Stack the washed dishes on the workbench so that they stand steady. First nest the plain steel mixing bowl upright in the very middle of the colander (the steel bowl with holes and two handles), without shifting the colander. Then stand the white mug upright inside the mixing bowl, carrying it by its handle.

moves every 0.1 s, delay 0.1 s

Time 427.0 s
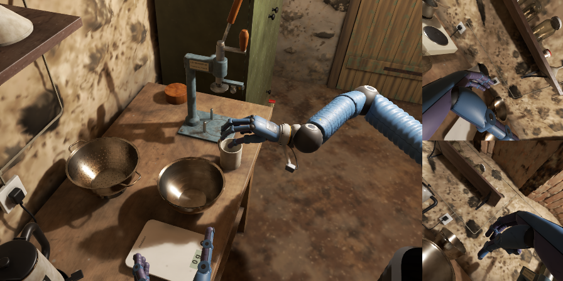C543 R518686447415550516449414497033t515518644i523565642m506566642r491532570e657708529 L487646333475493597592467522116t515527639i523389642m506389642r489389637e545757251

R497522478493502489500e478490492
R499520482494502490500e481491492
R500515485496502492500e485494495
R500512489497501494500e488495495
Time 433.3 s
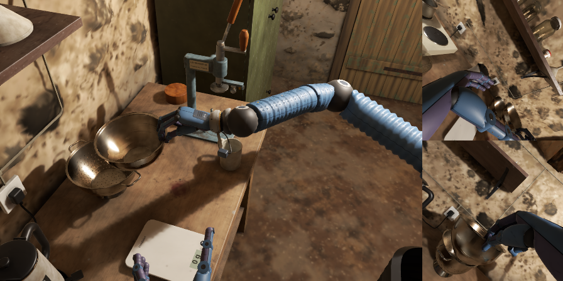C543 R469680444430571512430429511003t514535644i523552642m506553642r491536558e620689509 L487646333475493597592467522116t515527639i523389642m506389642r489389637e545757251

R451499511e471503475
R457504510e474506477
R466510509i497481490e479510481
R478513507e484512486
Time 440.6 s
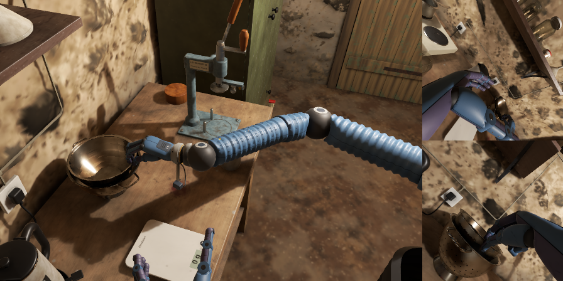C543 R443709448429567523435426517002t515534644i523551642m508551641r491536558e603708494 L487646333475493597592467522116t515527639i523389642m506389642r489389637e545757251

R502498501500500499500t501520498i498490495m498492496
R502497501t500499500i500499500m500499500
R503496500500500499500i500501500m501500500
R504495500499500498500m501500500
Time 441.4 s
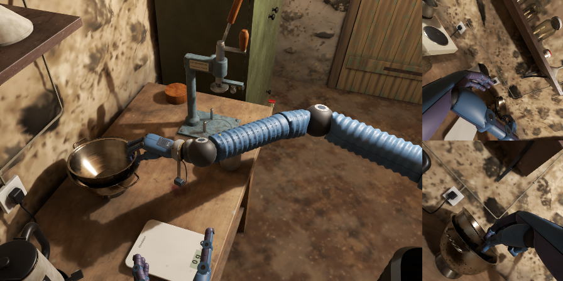C543 R445707448434571522431430518006t515532644i524553642m508553641r491536558e603705495 L487646333475493597592467522116t515527639i523389642m506389642r489389637e545757251

R510491498499500495500t500496500i500502500r500498503
R507495499499500497500i501500501m499500501r500497507
R504498500r500496508
Rt499498500m499500500r500499507
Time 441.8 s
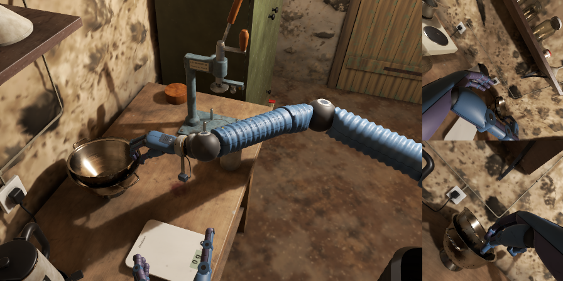C543 R449705447439576521426436520012t516529644i523556642m508556642r491534561e604700496 L487646333475493597592467522116t515527639i523389642m506389642r489389637e545757251

Rr500499506
Rm499501500
R500498499
R495495492500502500500
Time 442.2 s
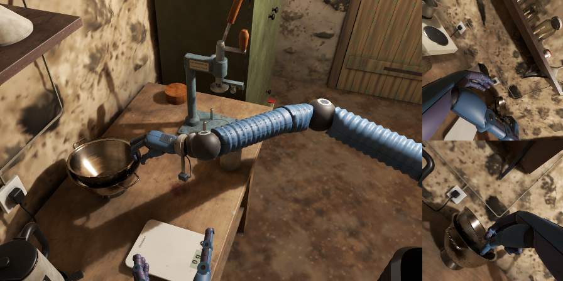C543 R449705447439577520426436520014t515527644i524556642m507556642r491532569e604700496 L487646333475493597592467522116t515527639i523389642m506389642r489389637e545757251

R489493484499505499500
R484490475498507498500e471493466
R480488471498509498500e468490459
R477487470498509498500e466489453
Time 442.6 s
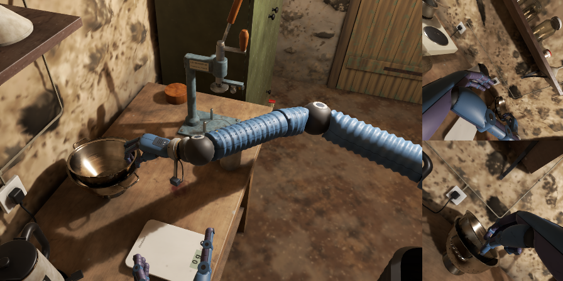C543 R445704441442578523426438525014t515527644i524556642m506557642r491531570e597698488 L487646333475493597592467522116t515527639i523389642m506389642r489389637e545757251

R475490473498510498500e467492449
R473492478498510498500e470492447
R471494483498509498500
R470496486498509498500
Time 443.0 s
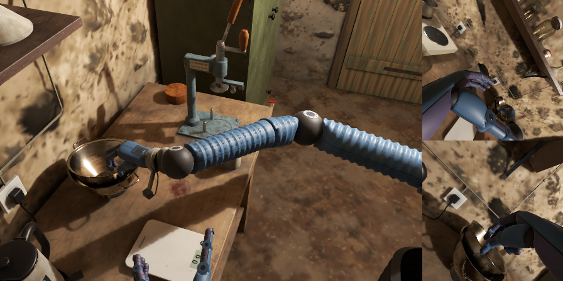C543 R433700430448581528428441538014t515527644i524556642m506557642r491531570e584693469 L487646333475493597592467522116t515527639i523389642m506389642r489389637e544757251

R472499488499509499500
R480502492499507499500
R489504497
R496503500
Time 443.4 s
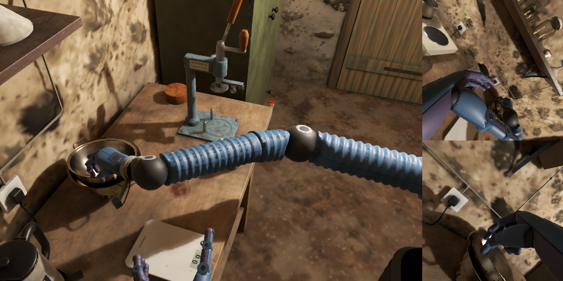C543 R422701425455583532431445547014t515527644i524556642m506557642r491531570e575691448 L487646332475493596592467522116t515527639i523389642m506389642r489389637e545757252

R500501501500501501500
R501499501
hold
hold
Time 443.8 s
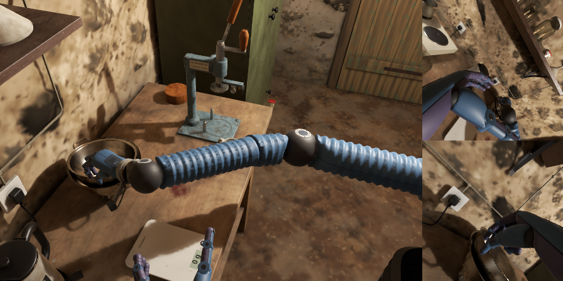C543 R420702424455583532432445549014t515527644i524556642m506557642r491531570e574691445 L487646333475493597592467522116t515527639i523389642m506389642r489389637e545757252

hold
R502499501
R502500501
R502502500
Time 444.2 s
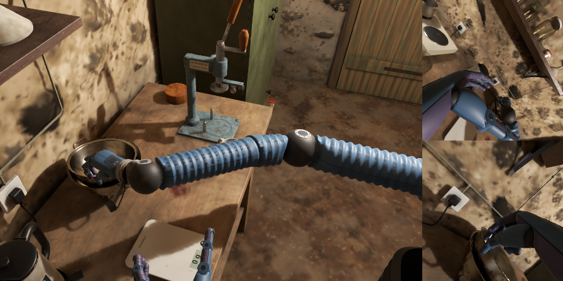C543 R420702424455583532433444549014t515527644i524556642m506557642r491531570e574691445 L487646333475493597592467522116t515527639i523389642m506389642r489389637e545757251

R502504500
R501504500
R501504501
R502504500
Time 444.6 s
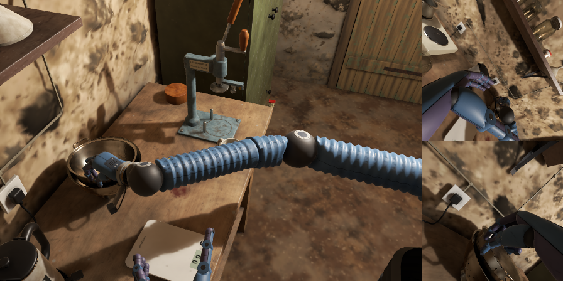C543 R420704424455583532433444549014t515527644i524556642m506557642r491531570e574692445 L487646333475493597592467522116t515527639i523389642m506389642r489389637e545757252

R502504500
R502503500
R502503500m500499500
R502504501
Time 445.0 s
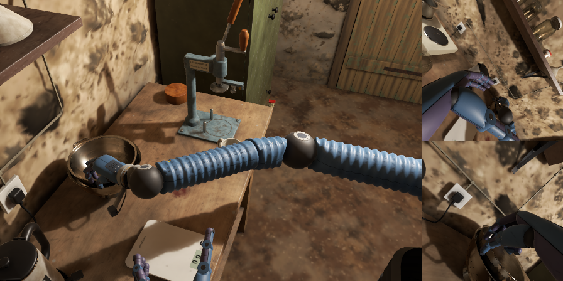C543 R420707424455583532433444549014t515527644i524556642m506557642r491531570e574694446 L487646333475493597592467522116t515527639i523389642m506389642r489389637e545757252

R502504501e497501494
R501498501e498502492
hold
hold
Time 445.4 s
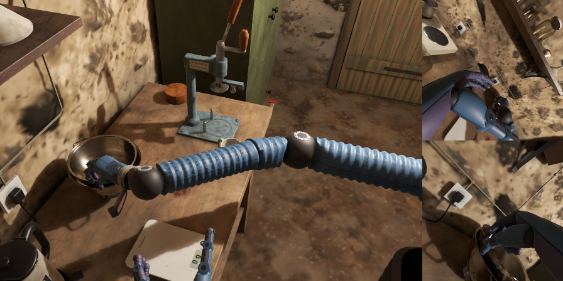C543 R420707424455583532433444549014t515527644i524556642m506557642r491531570e574694446 L487646333475493597592467522116t515527639i523389642m506389642r489389637e545757252

Rm500498500
R502498500
Rm500497500
hold
hold
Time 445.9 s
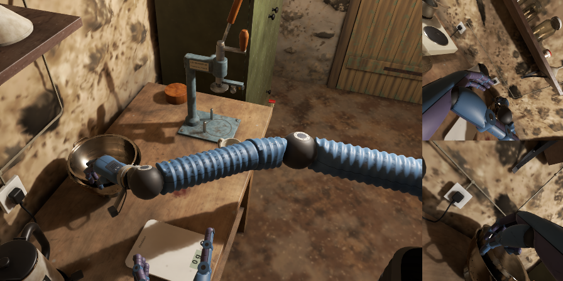C543 R420707424455583532433444549015t515527644i524556642m506557643r491531570e574694446 L487646333475493597592467522116t515527639i523389642m506389642r489389637e545757252

Rm500497499
hold
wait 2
Rm500498499
Rm500498498
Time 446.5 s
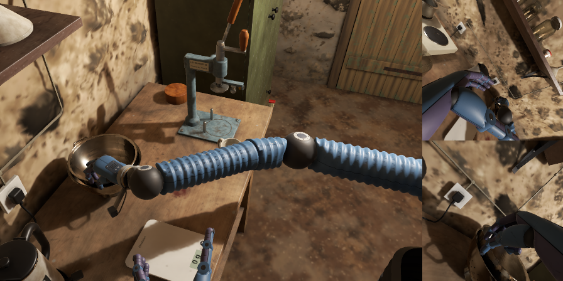C543 R420707424455583532433444549014t515527644i524556642m506556643r491531570e574694446 L487646333475493597592467522116t515527639i523389642m506389642r489389637e545757251

hold
hold
hold
hold
Rm500498500
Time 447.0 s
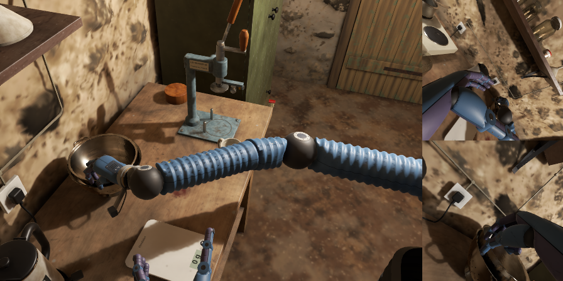C543 R420707424455583532433444549014t515527644i524556642m506556641r491531570e574694446 L487646333475493597592467522116t515527639i523389642m506389642r489389637e545757251

hold
hold
Rm500498500
hold
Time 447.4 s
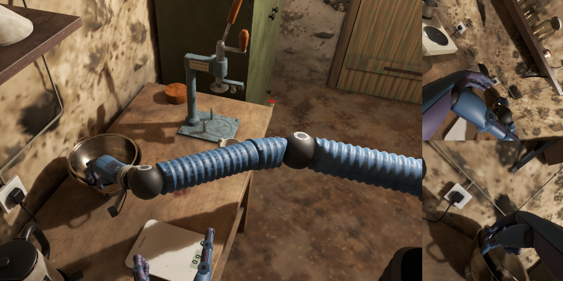C543 R420707424455583532433444549014t515527644i524556642m506556642r491531570e574694446 L487646333475493597592467522116t515527639i523389642m506389642r489389637e545757251

hold
hold
hold
hold
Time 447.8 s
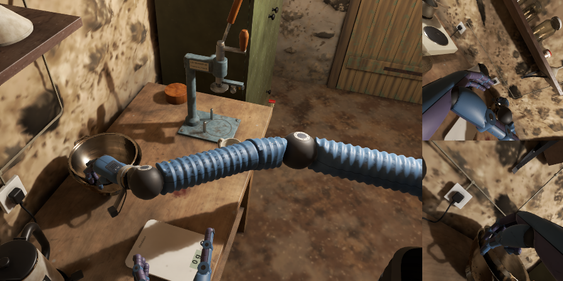C543 R420707424455583532433444549014t515527644i524556642m506557642r491531570e574694446 L487646333475493597592467522116t515527639i523389642m506389642r489389637e545757251

hold
hold
hold
hold
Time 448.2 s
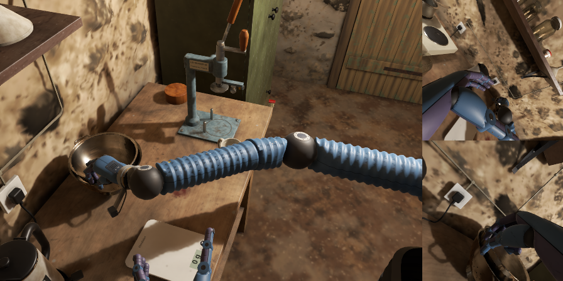C543 R420707424455583532433444549014t515527644i524556642m506556642r491531570e574694446 L487646333475493597592467522116t515527639i523389642m506389642r489389637e545757251

Rm500501500
hold
R502494500t500497500i500503500m500504500
R502486499m500504500
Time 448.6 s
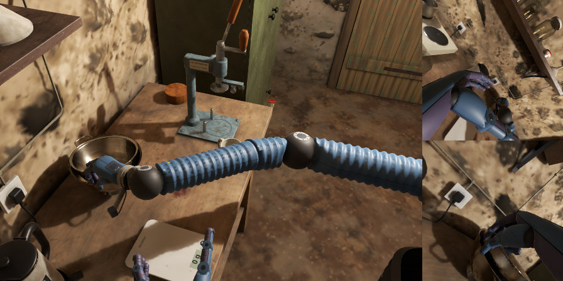C543 R420707424455583532432444549013t515527644i524556642m506555642r491531570e574694446 L487646333475493597592467522116t515527639i523389642m506389642r489389637e545757252

R506481499500501501500
R514480502500502502500i500501500
R521485508499504503500
R526491513499506505500
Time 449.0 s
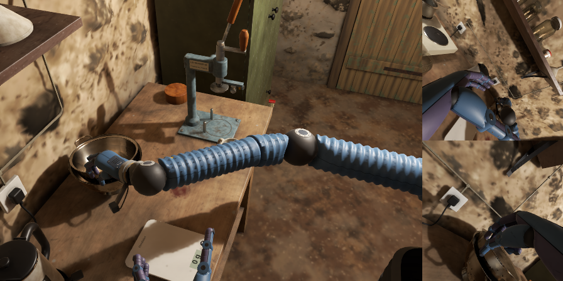C543 R422701423454582533434443549019t515525644i524559642m506559642r491531570e575692447 L487646332475493597592467522116t515527639i523389642m506389642r489389637e545757252

R527497514499506505500
R524500516499505504500e509507522
R521500517499504503500e507503519
R519501518500504503500
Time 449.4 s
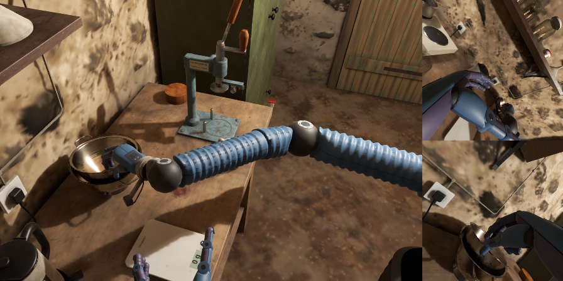C543 R433700430451579536443440556019t515525644i524559642m506559642r491531570e579694459 L487646333475493597592467522116t515527639i523389642m506389642r489389637e545757252

R517502516500503502500
R513502513499503501500
R510500509500502501500
R506500505500501501500
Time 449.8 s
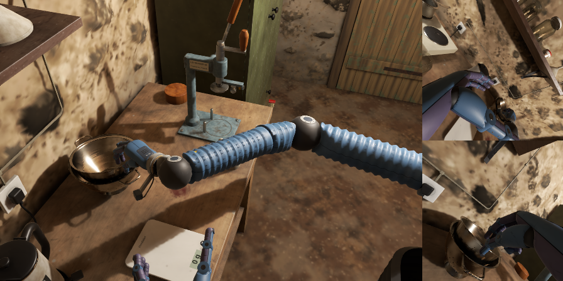C543 R439701436450578537447438558019t515525644i524559642m506559642r491531570e583696467 L487646333475493597592467522116t515527639i523389642m506389642r489389637e544757251

hold
R502499502
hold
hold
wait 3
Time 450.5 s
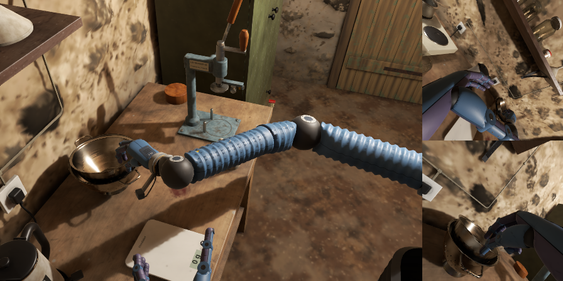C543 R440701437450578538448438559019t515525644i524559642m506559642r491531570e584697469 L487646333475493597592467522116t515527639i523389642m506389642r489389637e544757252

R501498499
hold
hold
hold
R498503505499500499500
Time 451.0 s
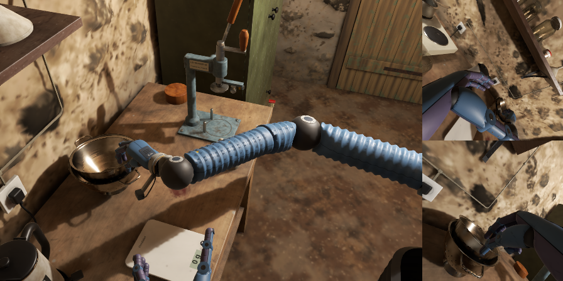C543 R440701437450578538448438559019t515525644i524559642m506559642r491531570e584697468 L487646333475493597592467522116t515527639i523389642m506389642r489389637e544757251

R495507508498500498500
R494509508498500498500
R495507506
R497506504
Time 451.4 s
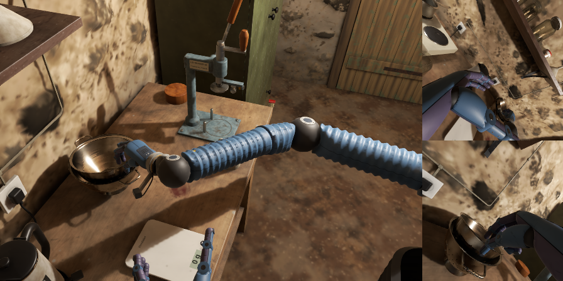C543 R439704439451579536447440560019t515525644i524559642m506559642r491531570e583698468 L487646333475493597592467522116t515527639i523389642m506389642r489389637e544757251

R498504503
R499502502
R500500502t500499500
hold
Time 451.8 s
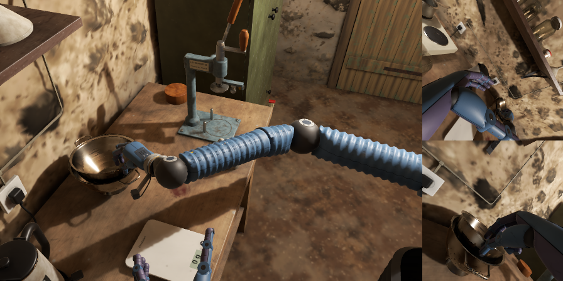C543 R437707440452580536446441560020t515524644i524559642m506559642r491531570e583699467 L487646333475493597592467522116t515527639i523389642m506389642r489389637e544757251

R501499501
hold
hold
R503498499
